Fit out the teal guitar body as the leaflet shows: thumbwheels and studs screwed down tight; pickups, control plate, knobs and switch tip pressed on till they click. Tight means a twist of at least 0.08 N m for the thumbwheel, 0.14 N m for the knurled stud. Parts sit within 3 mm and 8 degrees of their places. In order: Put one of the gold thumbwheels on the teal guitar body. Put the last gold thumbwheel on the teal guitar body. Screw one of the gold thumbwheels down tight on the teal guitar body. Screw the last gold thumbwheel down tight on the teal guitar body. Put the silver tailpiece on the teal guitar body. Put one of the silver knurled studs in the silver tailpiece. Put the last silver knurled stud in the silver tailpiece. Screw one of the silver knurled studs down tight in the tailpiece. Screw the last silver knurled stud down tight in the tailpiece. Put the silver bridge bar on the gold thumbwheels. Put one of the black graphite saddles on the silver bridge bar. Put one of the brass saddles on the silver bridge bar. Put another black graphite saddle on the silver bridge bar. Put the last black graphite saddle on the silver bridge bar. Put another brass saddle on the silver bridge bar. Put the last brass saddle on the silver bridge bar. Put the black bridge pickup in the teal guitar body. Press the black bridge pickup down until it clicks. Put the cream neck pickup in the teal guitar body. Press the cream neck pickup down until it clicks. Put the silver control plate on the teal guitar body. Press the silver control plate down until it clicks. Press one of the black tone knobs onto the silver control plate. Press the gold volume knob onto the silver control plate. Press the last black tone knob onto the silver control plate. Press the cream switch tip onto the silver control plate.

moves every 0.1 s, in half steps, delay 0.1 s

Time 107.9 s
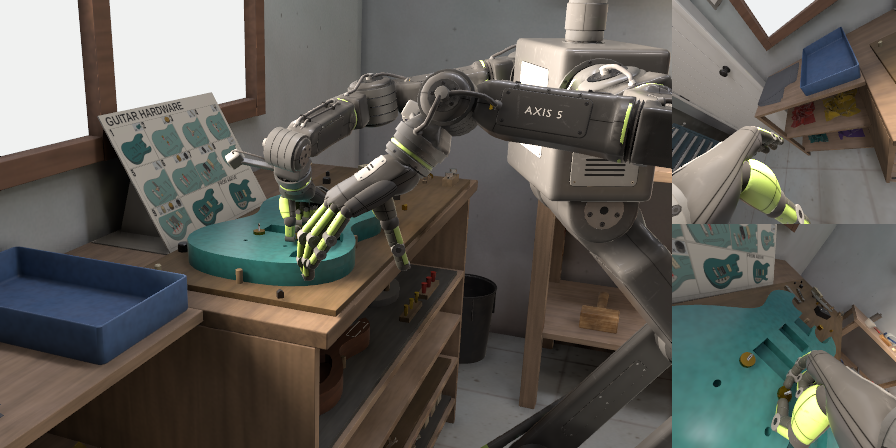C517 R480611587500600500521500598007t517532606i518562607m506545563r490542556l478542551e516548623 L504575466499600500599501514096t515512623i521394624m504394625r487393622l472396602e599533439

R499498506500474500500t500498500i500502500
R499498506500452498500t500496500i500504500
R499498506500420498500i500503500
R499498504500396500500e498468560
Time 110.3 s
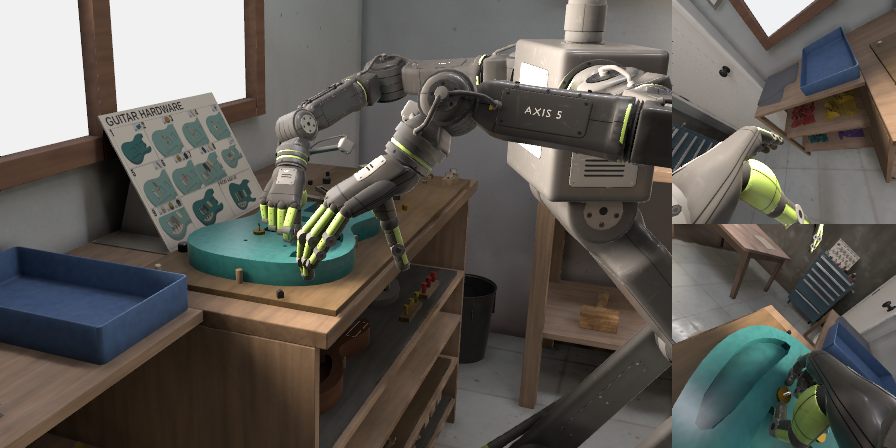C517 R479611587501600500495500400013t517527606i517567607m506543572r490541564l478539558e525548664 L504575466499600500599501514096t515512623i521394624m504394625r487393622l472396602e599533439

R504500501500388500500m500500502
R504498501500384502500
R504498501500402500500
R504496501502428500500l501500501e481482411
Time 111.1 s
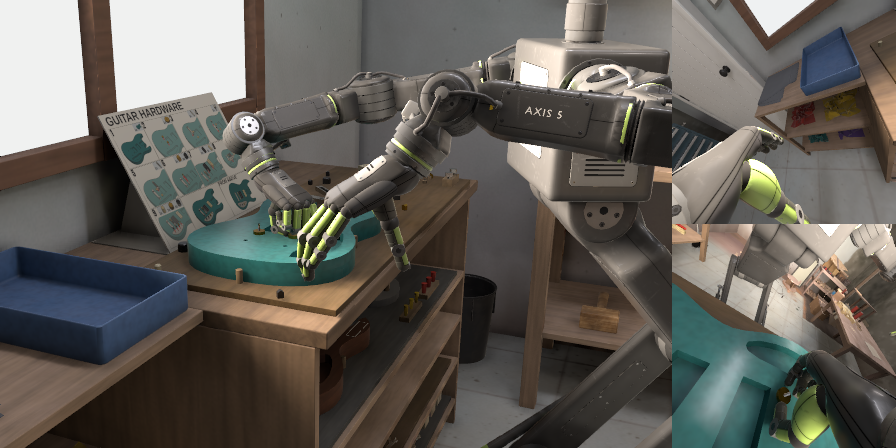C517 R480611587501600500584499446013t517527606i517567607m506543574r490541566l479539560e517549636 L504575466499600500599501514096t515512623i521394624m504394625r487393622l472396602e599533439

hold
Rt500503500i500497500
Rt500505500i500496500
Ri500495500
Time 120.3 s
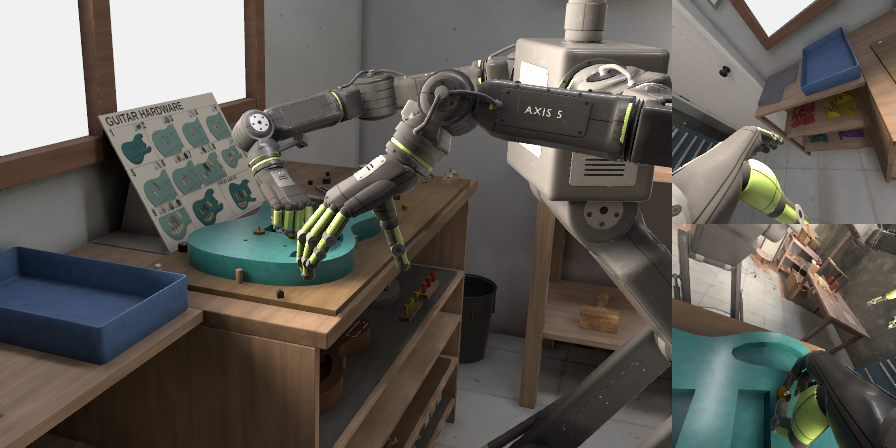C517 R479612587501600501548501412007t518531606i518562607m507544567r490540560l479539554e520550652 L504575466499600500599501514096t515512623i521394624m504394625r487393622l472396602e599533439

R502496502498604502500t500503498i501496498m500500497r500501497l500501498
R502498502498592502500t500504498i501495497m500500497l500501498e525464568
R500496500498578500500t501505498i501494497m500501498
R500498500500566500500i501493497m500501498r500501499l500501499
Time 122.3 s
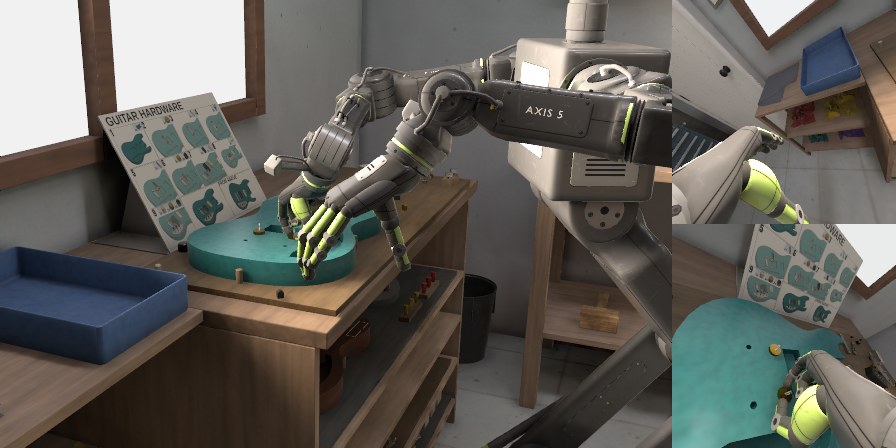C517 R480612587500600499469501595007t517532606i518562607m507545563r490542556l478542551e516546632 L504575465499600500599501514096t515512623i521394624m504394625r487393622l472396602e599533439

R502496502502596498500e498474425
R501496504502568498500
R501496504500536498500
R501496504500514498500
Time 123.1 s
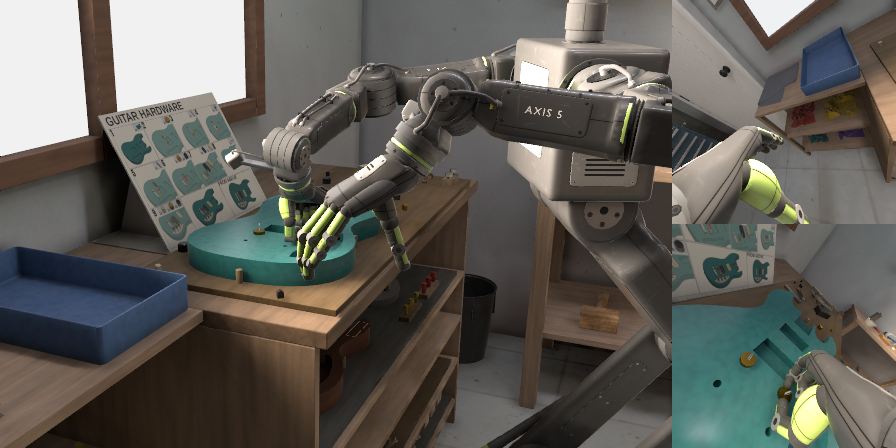C517 R480612587500600500521500598007t517532606i518562607m507545563r490542556l478542551e516543622 L504575466499600500599501514096t515512623i521394624m504394625r487393622l472396602e599533439

R499496504500474498500t500499500i500501500r500499500
R499496506500450498500t500497500i500503500r500499500
R499498506500420500500t500495501i500503499e495468536
R499498504500396500500t500497501
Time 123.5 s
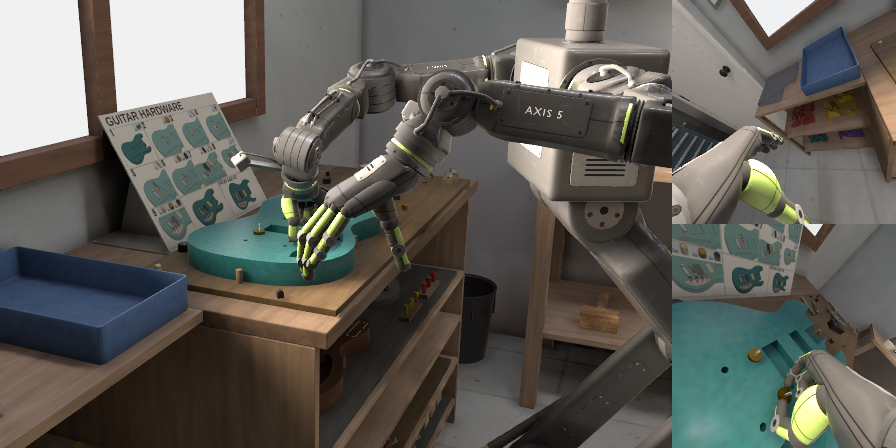C517 R479611587501600499484501599011t517528606i518565607m507545563r490542556l478542551e515540627 L504575466499600500599501514096t515512623i521394624m504394625r487393622l472396602e599533439

R502498502500386500500t500498500i500502500
R500498502500384500500t499500499e506464573
R500498502500384500500
R500496502500384500500t499500499e519470585
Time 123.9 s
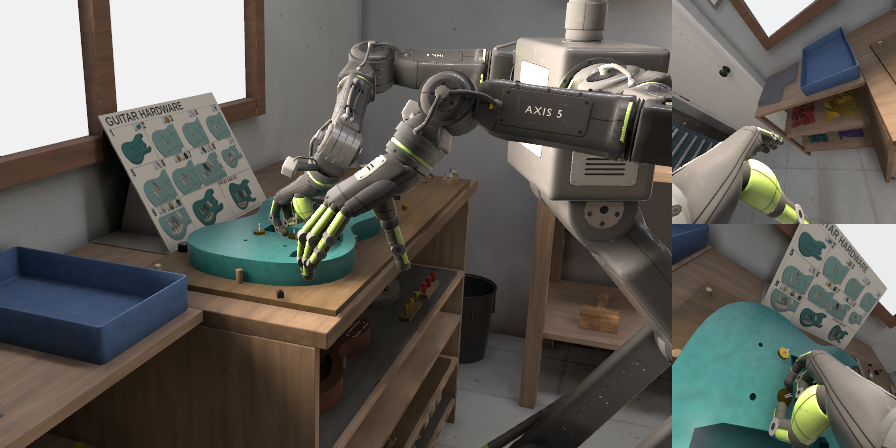C517 R479611587501600500415501552014t517527606i518566607m507545563r490542556l478542551e517532643 L504575466499600500599501514096t515512623i521394624m504394625r487393622l472396602e599533439

R500498502498384500500e526472590
R500498500498386500500
R500496500498392502500e528476564
R498498500498400500500
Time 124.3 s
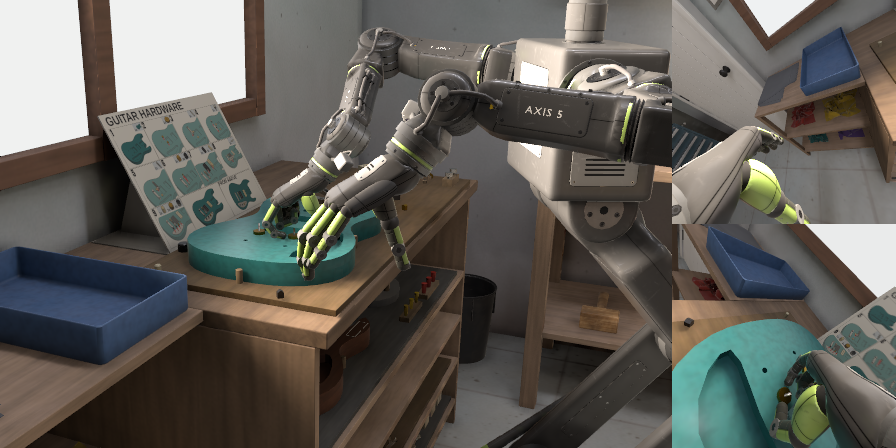C517 R480611587501600500405501470014t516527606i518566607m507545563r490542556l478542551e523526660 L504575466499600500599501514096t515512623i521394624m504394625r487393622l472396602e599533439

R498498500498420500500m500500501r500500501l500500501
R498496500498446500500i499500500m500499504r500499502l500498502
R498496500498460500500m500499505r500500503l500498503e500466486
R500498500498466500500r500499502l501498502
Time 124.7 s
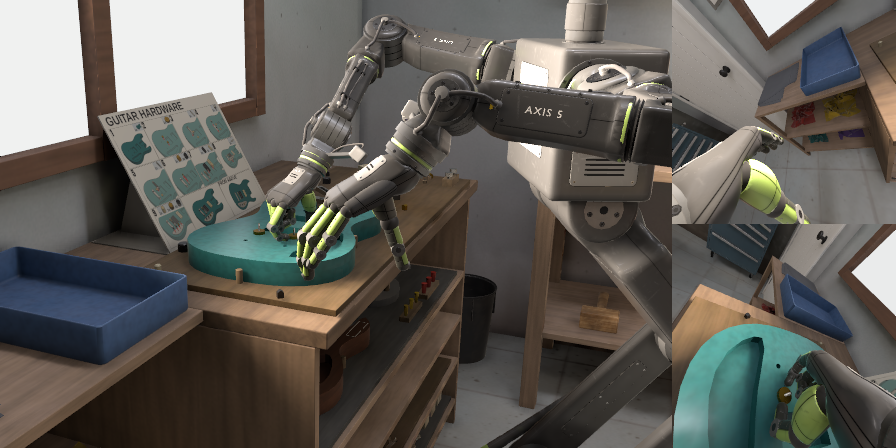C517 R479611587502600500429501430013t516527606i517566607m507544566r491541558l478540553e524520661 L504575466499600500599501514096t515512623i521394624m504394625r487393622l472396602e599533439

R500498502500468500500t501500501m500500504r500498503l501499502
R500498502500466500500m500500503r500499503e500506502
R500496500500464502500l500500502e504552533
R502498500500458500500e508588547
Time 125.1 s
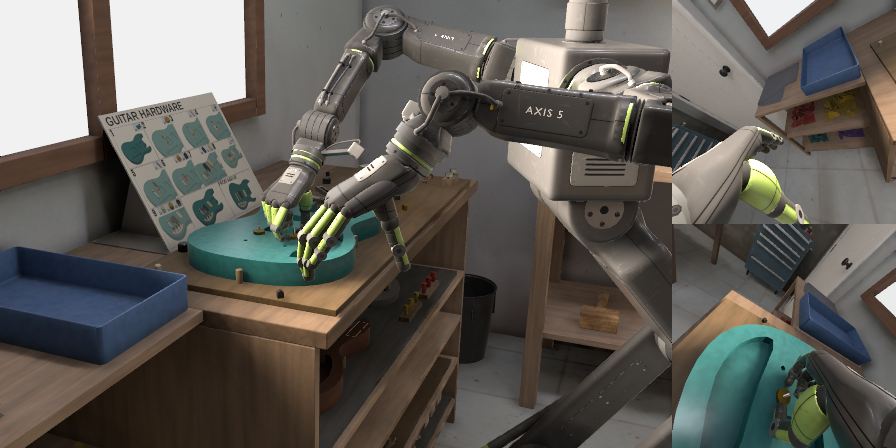C517 R479611587501600500448501415014t517526607i517566607m507544570r491540562l479539555e524521662 L504576465499600500599501514096t515512623i521394624m504394625r487393622l472396602e599533439

R502498502500450500500r500500501e507604537
R502500502498444500500l500500501e506598517
R504500501498440500500e501586496 Le500500500
R502498500500426500500m500500502r500500502l500500502e494580471
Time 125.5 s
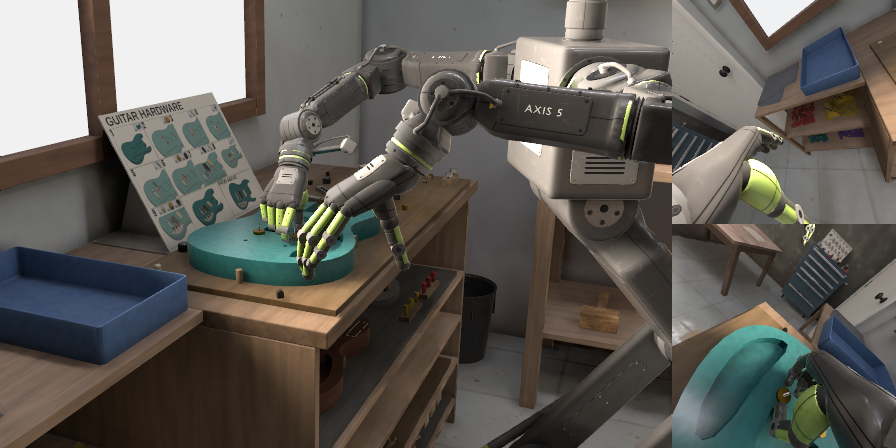C517 R479611587501600500485500401013t517527607i517566607m507544570r491540562l478539556e525541666 L504575466499600500599501514096t515512623i521394624m504394625r487393622l472396602e599532439

R504500501502404500500m500500503
R504498501500390500500i500501501
R504498501500384500500r499500502l501500501
R504496501500398500500m500500501l501500501
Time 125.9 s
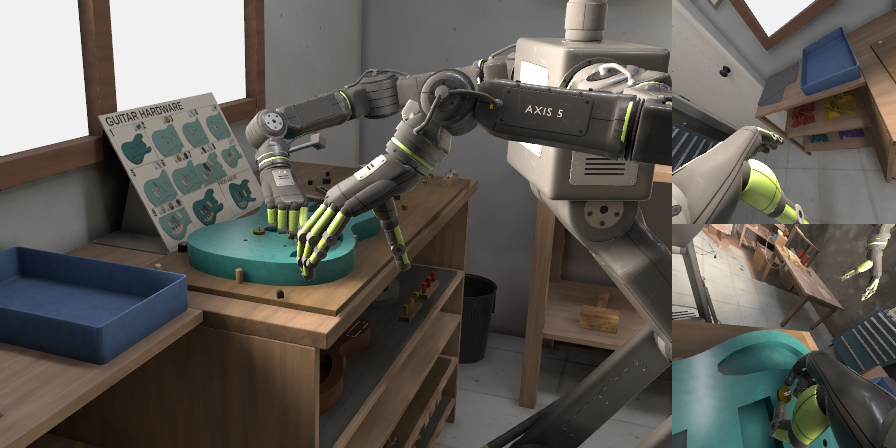C517 R479612587501600500558499418014t517527606i517567608m507544573r490540564l478539558e520550648 L504575466499600500599501514096t515512623i521394624m504394625r487393622l472396602e599533439

R504496501500424500500
R502496502502454502500l500500501
R500496502502480502500
hold
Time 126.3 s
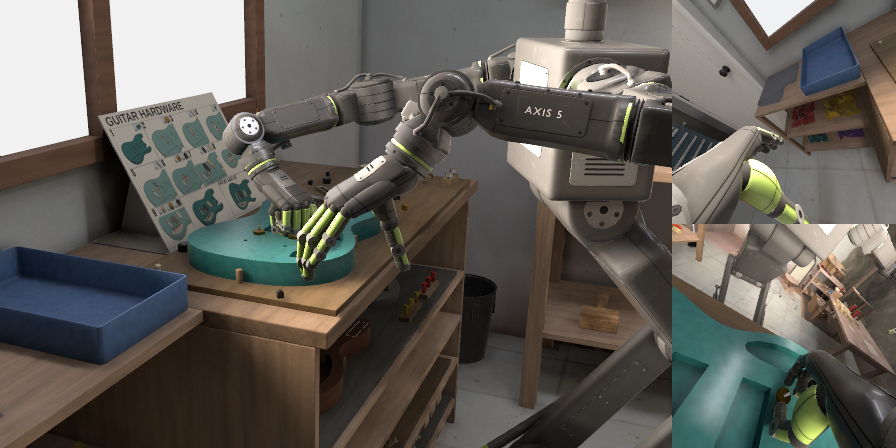C517 R480611586501600499584499446014t518527607i517567608m507544574r490540566l479539559e517550636 L504575466499600500599501514096t515512623i521394624m504394625r487393622l472396602e599533439

R502498502
R502498502
Rt500501500i500499500m500500501
Rt500505500i500495500
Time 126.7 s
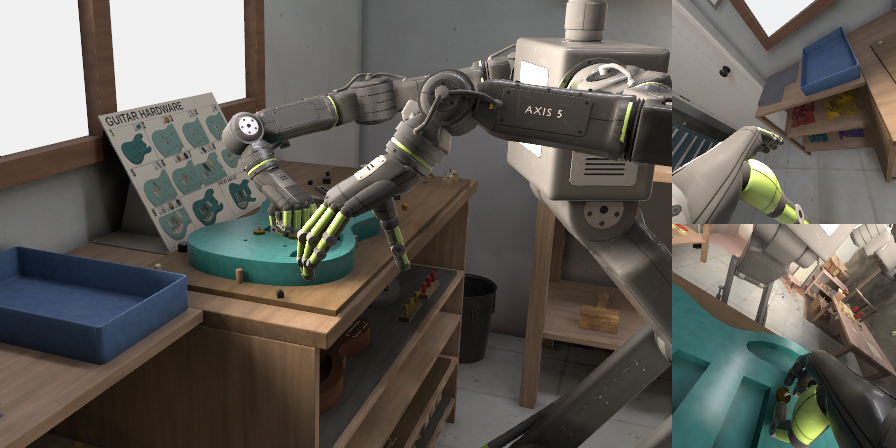C517 R480611586501600500584499446014t517527607i517567608m507544574r490540566l478539559e517550635 L504575466499600500599501514096t515512623i521394624m504394625r487393622l472396602e599533439

hold
Rt500503500i501495500
Rt500498500
Rt500501498i500497498m500500499
Rt501505497i501494497m500500497r500500497l501500498
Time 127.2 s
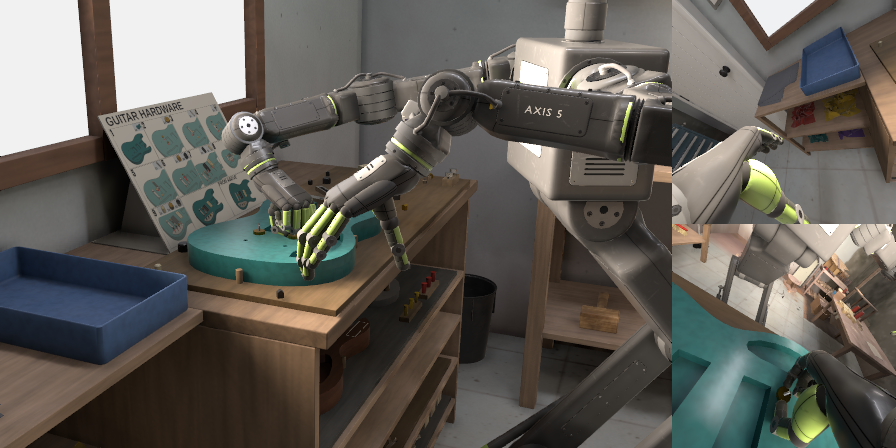C517 R479611586501600500584499446010t517528607i518563608m507544574r490540566l478539559e517550635 L504575466499600500599501514096t515512623i521394624m504394625r487393622l472396602e599533439

Rt501508497i501494497
Rt500504499i500497499m500500497l501500497
R502498502500514500500t500503499m500500497r500500497l501500497e500496514
R502500502500538500500m500500497
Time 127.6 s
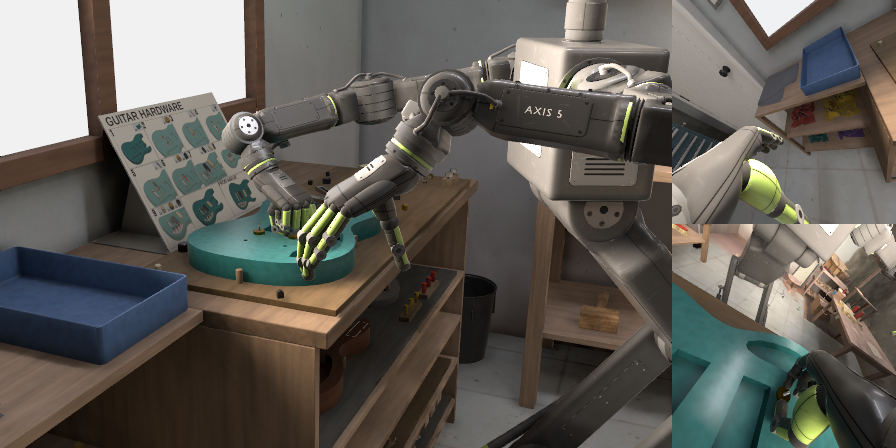C517 R479611586501600500584499445008t518530606i518562608m507544571r490540563l479539557e517549637 L504575466499600500599501514096t515512623i521394624m504394625r487393622l472396602e599533439

R502500502500570502500i501496498m500500497r500500497l500500498
R500500502500598502500t500503498m500500497r500501497l500500498e526500608
R500500502500608500500t500504498i501494497m500500497l500500498
R500498502498606500500t500505498m500500497r500501497l500501498e534480593
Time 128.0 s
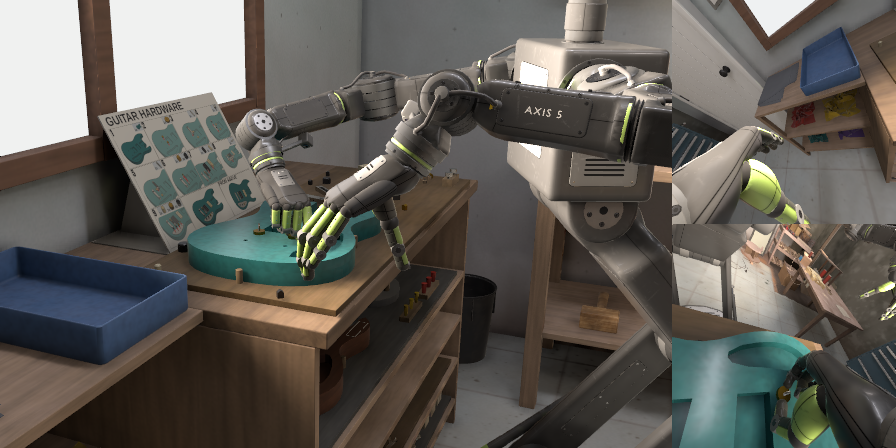C517 R479611587501600501540501409007t518531606i518562608m507544567r490540559l479539554e522549657 L504575466499600500599501514096t515512623i521394624m504394625r487393622l472396602e599533439

R502498502498598502500t500506497i501492496m500500497
R502498500498580502500r500501498l500501499e520462549
R502498500498566500500t501508497i502491496m500501498l500501499
R500498500498560500500r500501499l500501499
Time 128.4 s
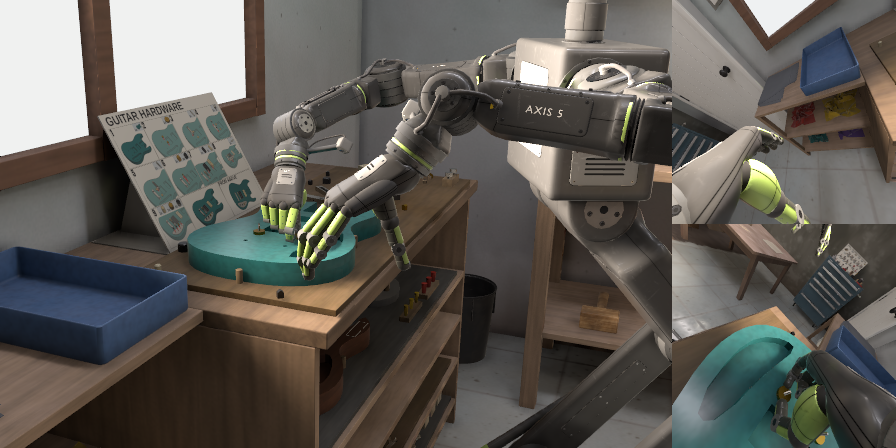C517 R479611587501600501476501403007t518531606i518562608m507544564r490541557l478541552e527542668 L504575466499600500599501514096t515512623i521394624m504394625r487393622l472396602e599533439

R500498500500560500500
R502498500500560500500e503488504 Le500502500
R502498500500560500500i501491496r500501499
R500498500500560502500
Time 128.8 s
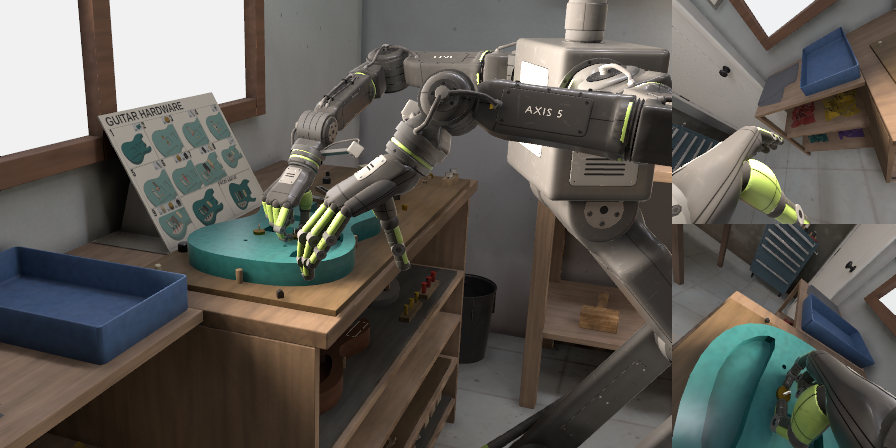C517 R479611587502600500437501423007t518531606i518562608m507545563r490542556l478541551e528538670 L504576466499600500599501514096t515512623i521394624m504394625r487393622l472396602e599533439

R500498500500568502500
R500498500500582502500
R500498500502594500500
R500498500502604500500e470528436
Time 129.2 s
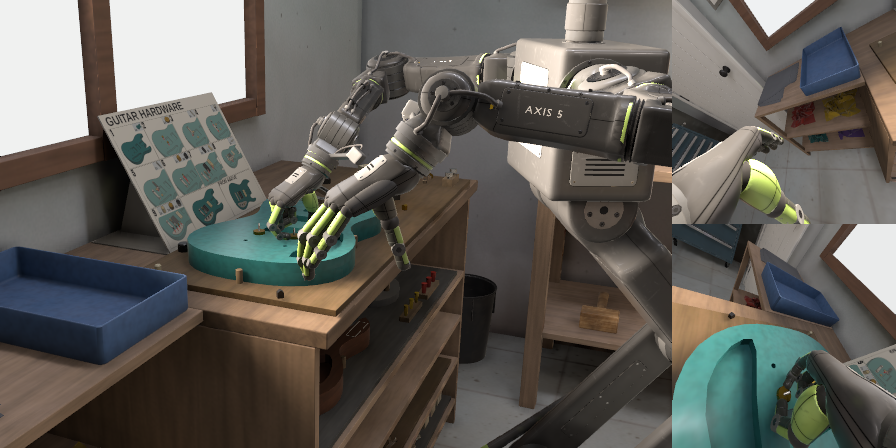C517 R480611587502600499406501466007t518531606i518562608m507545563r490542556l478541551e525543666 L504575466499600500599501514096t515512623i521394624m504394625r487393622l472396602e599533439

R500498502502614500500
R500498502502618502500e467528401
R500498502504618501500
R500498502502618498500e476510392
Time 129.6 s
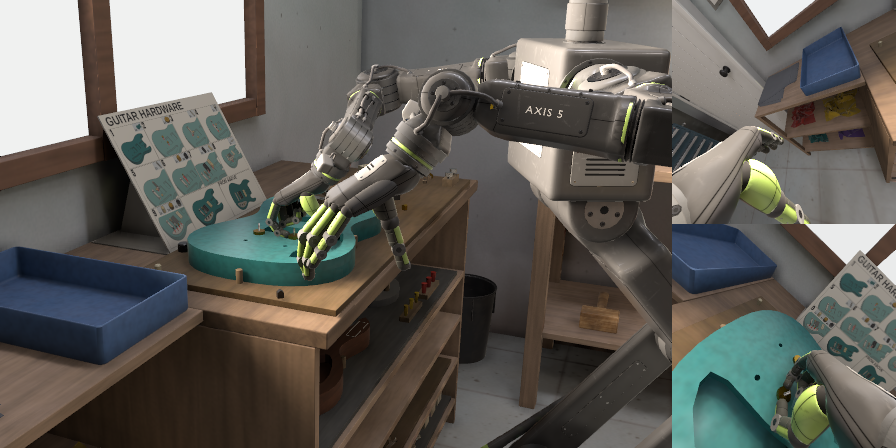C517 R480611587501600498412502547007t517531607i518561608m507545563r490542556l478541551e519550648 L504575466499600500599501514096t515512623i521394624m504394625r487393622l472396602e599533439

R500500502502620498500e480482394
R502500502504620499500e485464399
R502498502504616499500e492462406
R502498502502594498500e497476427
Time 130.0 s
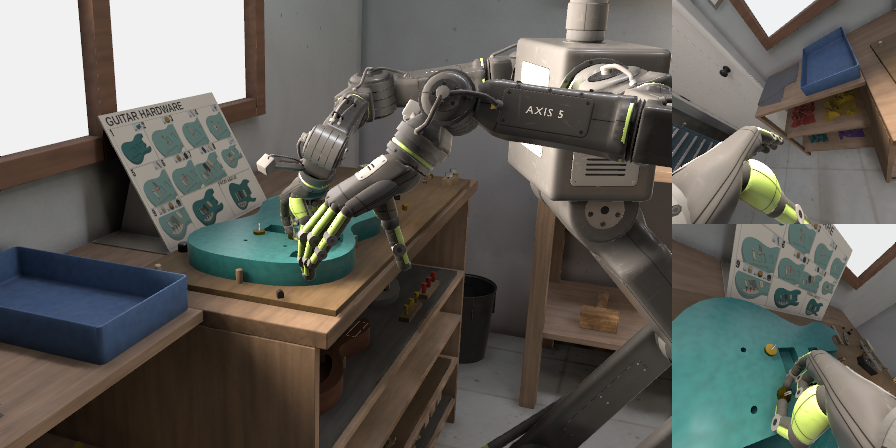C517 R480611587500600499479501598007t517531606i518561608m507545563r490542556l478541551e516544627 L504576465499600500599501514096t515512623i521394624m504394625r487393622l472396602e599533439

R502498502500568498500e502488454
R501498504500538498500
hold
hold
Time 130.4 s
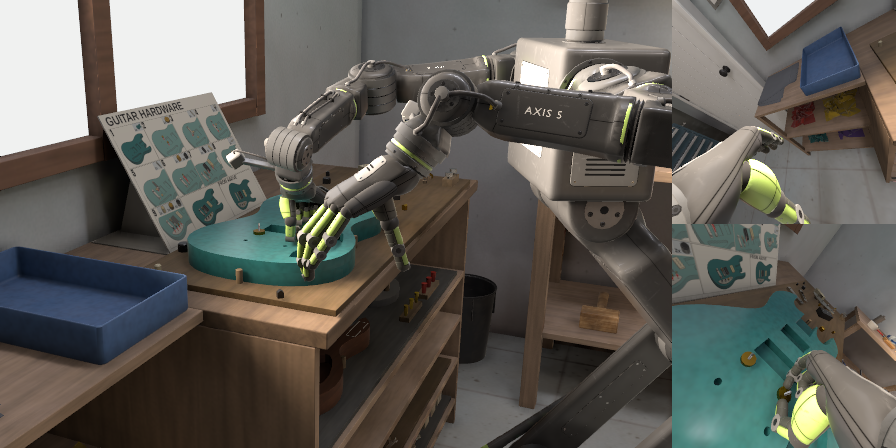C517 R480611587500600500521500598007t517531607i518561608m507545563r490542556l478541551e516542622 L504576466499600500599501514096t515512623i521394624m504394625r487393622l472396602e598533439

R501498504500498498500t501506498i501493497
R499498504500492498500t500502499i500498499
R499498504500474500500t500499500i500501500
R499498504500452500500t500496501i500503500
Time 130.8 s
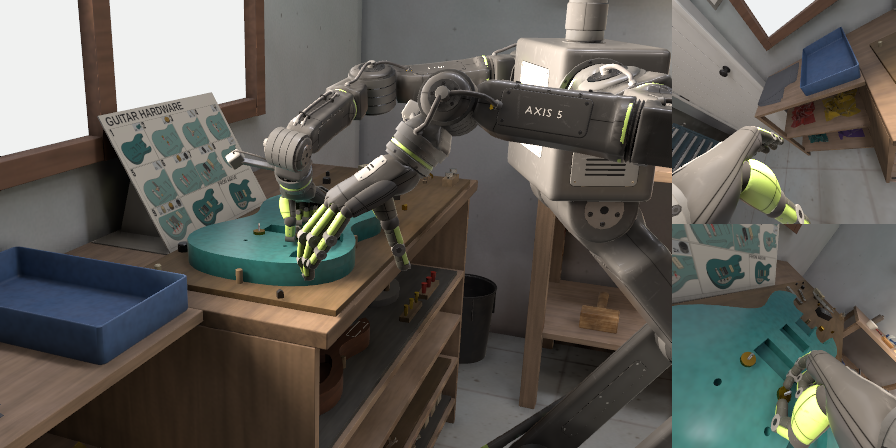C517 R480611587500600500516500599007t517531607i518562608m507545563r490542556l478541551e516542623 L504575466499600500599501514096t515512623i521394624m504394625r487393622l472396602e599533439

R497498506500422498500t500494501i500504500
R497498506500396498500e497462552
R499498504500386500500i499503500
R502498502500384500500t499499499e507458571
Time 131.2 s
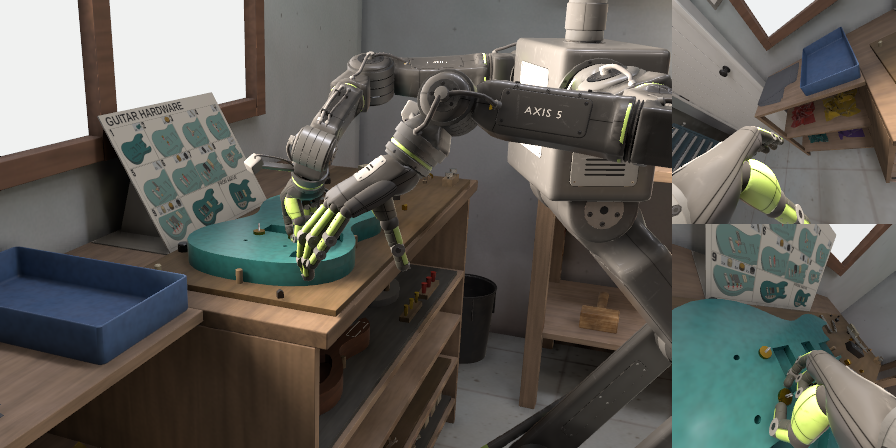C517 R479611588501600499454501589015t517526607i518566608m507545563r490542556l478541551e516535635 L504576466499600500599500514096t515512623i521394624m504394625r487393622l472396602e599533439

R502498500500384500500t499500499i499502500
R500498500500384500500
R500498500500384500500t500501500e525474586
R500498500500384500500
